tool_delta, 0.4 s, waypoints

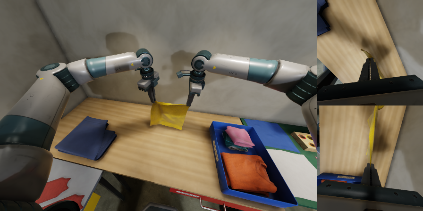R 181 406 487, 0 99 11, 17 -11 98, 3. L -34 407 522, 12 99 9, 54 -14 83, 4. Base. Camera 675, 0 65 76, 100 0 0

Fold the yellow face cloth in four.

R504466527487499500498 L488457525489505499496 B500500500
